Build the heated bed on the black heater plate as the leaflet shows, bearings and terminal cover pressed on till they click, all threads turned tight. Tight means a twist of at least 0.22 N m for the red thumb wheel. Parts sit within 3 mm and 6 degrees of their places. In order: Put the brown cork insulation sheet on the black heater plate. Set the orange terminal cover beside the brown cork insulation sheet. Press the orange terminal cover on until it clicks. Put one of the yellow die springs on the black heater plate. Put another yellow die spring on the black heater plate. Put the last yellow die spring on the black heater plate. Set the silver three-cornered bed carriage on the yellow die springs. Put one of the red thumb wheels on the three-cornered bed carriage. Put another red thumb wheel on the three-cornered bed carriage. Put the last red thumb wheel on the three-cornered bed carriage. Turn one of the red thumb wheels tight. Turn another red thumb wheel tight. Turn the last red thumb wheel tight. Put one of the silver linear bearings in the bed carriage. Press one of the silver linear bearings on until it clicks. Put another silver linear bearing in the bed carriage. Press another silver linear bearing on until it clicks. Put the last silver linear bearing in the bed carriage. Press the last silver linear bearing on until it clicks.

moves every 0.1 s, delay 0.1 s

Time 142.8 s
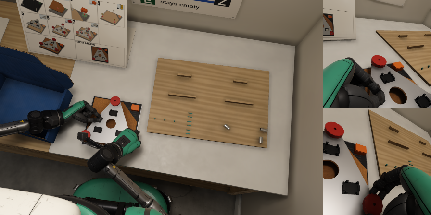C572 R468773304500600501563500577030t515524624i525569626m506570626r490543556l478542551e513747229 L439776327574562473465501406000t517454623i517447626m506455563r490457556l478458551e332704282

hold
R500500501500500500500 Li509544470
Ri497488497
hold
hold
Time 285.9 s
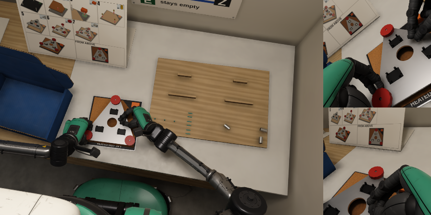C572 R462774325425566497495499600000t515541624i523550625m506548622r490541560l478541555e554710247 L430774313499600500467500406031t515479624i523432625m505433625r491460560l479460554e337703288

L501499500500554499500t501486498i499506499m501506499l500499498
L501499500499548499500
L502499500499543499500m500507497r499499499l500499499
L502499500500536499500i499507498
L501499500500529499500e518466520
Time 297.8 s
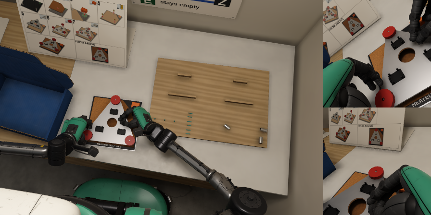C572 R462774325425566497495499600000t515541624i523550625m506548622r490541560l478541555e554710247 L430772313501600500498500400042t515482624i524425626m506425625r490460566l479461560e341709288

L500507499500462502500t500495500i500506500m500505500e536526503
L501504499499483502500t500498500i500506500m500505500
Lt500501500i500507500m500505500
Li500507500m500505500
Li500502499m500505500
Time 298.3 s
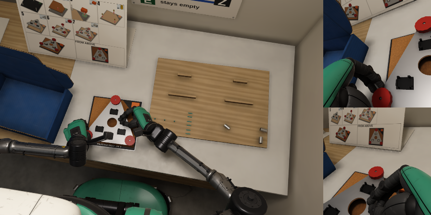C572 R462774325425566497495499600000t515541624i523550625m506548622r490541560l478541555e554710247 L430774312500600500542500409035t515481625i524432626m506431625r490460566l479461560e355720289

Lm500505500
Lt501496500i499505499m500501500
Lt501490499i499508499m500503498r500500499l500499498
Lt501485497i498511498m500506497r500500497l500500497
L501500500500502500500t501485497i498511497m500507497
L501500501501519500500r500500497l501500497
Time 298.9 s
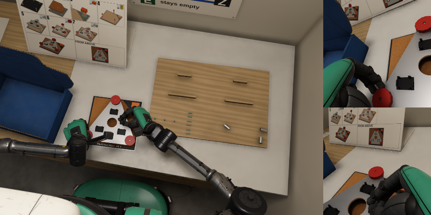C572 R462774325425566497495499600000t515541624i523550625m506547622r490541560l478541555e554710247 L430774312500600500542500409031t515480625i524433626m506433625r490460564l479461558e355720289

L502499502501541499500r500500497
L502498502500554499500l501499498e457465495
L502499501500556500500r500500497l500500498
L502499500500557500500e464463490
L502499500500557499500r500499497l500500498
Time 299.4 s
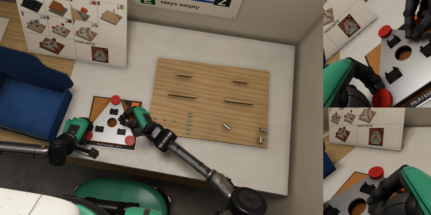C572 R462774325425566497496499600000t515541624i523550625m506547622r490541560l478541555e554710247 L430774313499600500473500404031t514480624i524434626m506434625r491460560l479460555e340707288

L501499499499552499500
L500499499499546499500e494467507
Rt500503499 L500499500499541499500r499499499l500499499
L500499500499535499500
L500499501499531499500
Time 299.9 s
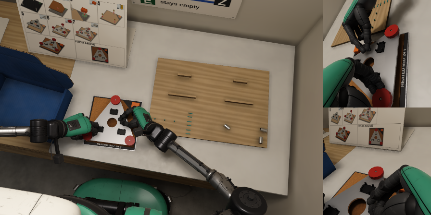C572 R461774325425566497495499600000t515541624i523550625m506547622r490541560l478541555e554710247 L430774312499600500407499463031t514479624i524434626m506434625r490459557l479460552e333690289

L499500502500528500500t502486497i499511497r500499499l500499499e512483513
L499500502500529501500e508504506
L499500501500534501500e505524500
L499499501499540500500e509528502
L498499501499545500500
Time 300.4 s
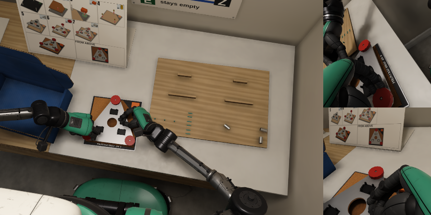C572 R462774324425566497495499600000t515541624i523550625m506548622r490541560l478541555e554710247 L431774312500600501402499519031t516479624i525433626m506434625r490458556l478459551e338687294

L499500501499551501500
L499500501499555501500
L499499501499557501500e545503522
L499499501500557501500
L499500502500557501500e547497517
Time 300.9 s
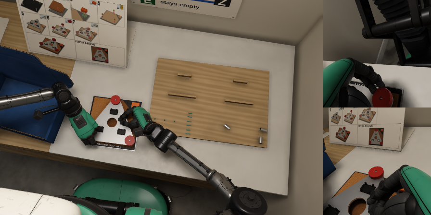C572 R462774325425566497495499600000t515541624i523550625m506548622r490541560l478541555e554710247 L430774312501600500456500590031t515478624i525433626m506433625r490458556l478459551e354694302

L499499502500547501500t500487497i498513496m500506498r500499499
L499499502500525502500
L499499503500508502500
hold
hold
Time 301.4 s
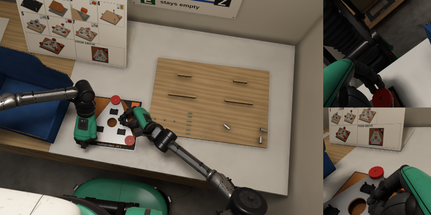C572 R462774324425566497495499600000t515541624i523550625m506548622r490541560l478541555e554710247 L430774312501600500518500598031t515479624i524433626m506433625r490457556l478459551e368693307

L500500501500500500500
hold
hold
hold
L500500501500500500500
hold
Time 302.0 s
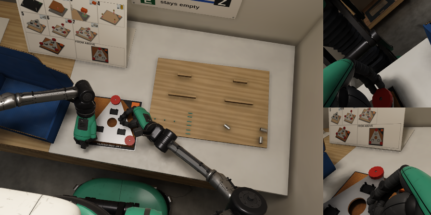C572 R462774325425566497495499600000t515541624i523550625m506548622r490541560l478541555e554710247 L430774311501600500518500598031t515479624i524434626m506434625r490457556l478459551e368694307

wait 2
Lt499489498i499509498m500503499
Lt500496500i500503500m500501500
Lt500501500i500499500m500499500
Lt500501500i500499500m500499500
Lt500502500i500498500m500498500
Lt500502500i500498500m500498500
Lt500504500i500496500m500496500
Lt500502500m500496500r500500501
Lt500499500i499495500m500495500r500501502l501502503
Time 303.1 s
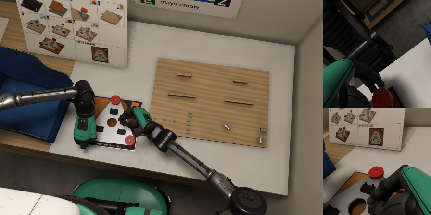C572 R462774325425566497495499600000t515541624i523550625m506548622r490541560l478541555e554710247 L430774311501600500518500598040t515484624i525429626m506429625r490457556l478459551e368694307

Li499496499r500502506l500502505
L501500501500496501500t500498500i499498499r500501504l500501504
L501497501500478501500r500501506l500500502
L500494502499457501500t500499500r500501505l500500502e467499491
L499494502499447500500e457497486
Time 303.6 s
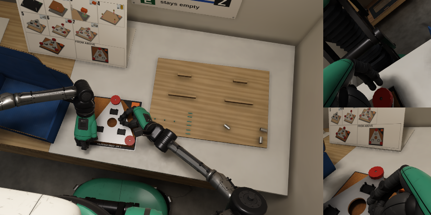C572 R462774325425566497495499600000t515541624i523550625m506548622r490541560l478541555e554710247 L430773311500600500506500600042t515482624i524425625m506425625r490459561l478460556e366694306

L499496501500445500500e453497481
L500499501500445500500r500500501l501500502e456497479
L501502501500446499500
L501505501500447499500
L500507501500450499500t500498500i500501500m500502500l500500501e473491482
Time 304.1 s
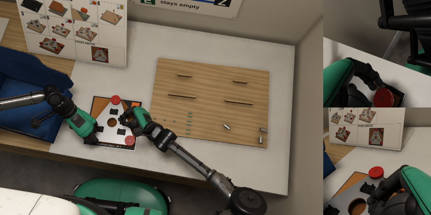C572 R462774325425566497495499600000t515541624i523550625m506548622r490541560l478541555e554710247 L430772312499600500420499560041t515481624i524425625m506425625r490460566l479461558e344692297

L501505500500466499500t500495500i500504500m500505500
L501502500500486499500m500505500
Lt500495500i500504500m500505500
Lt500501500i500504500m500501500
Li500504500
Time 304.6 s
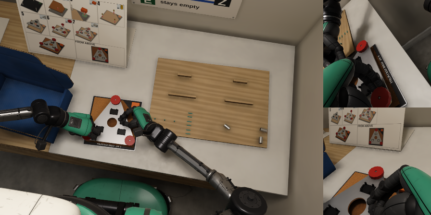C572 R462774325425566497495499600000t515541624i523550625m506548622r490541560l478541555e554710247 L430774312499600500401499515034t515478625i524429625m506430626r490460566l479461559e336690292

Lt500495499i500501500m500503499
Lt501483497i499505499m500508498r500500498l500500499
Lt502474493i499511497m499513496r500500497l500500497
Lt502471491i498513496m499514495l501500497
Lt502471491i498515496m499515494r500500497
L501500501500508500500i498514496m500515494r500500497l501499498
L501500501500518500500l500500498
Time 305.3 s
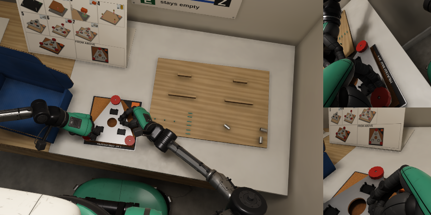C572 R462774325425566497495499600000t515541624i523550625m506548622r490541560l478541555e554710247 L430774312499600500401499516030t515476624i523431625m506431625r491460562l479461556e337690292

L501500501500523500500r500500497l500500498
L501500500499524500500m500514495l500500498
L500500500499525500500r500499497l500499498
L500500500500525500500e517503511
L500500500500525500500
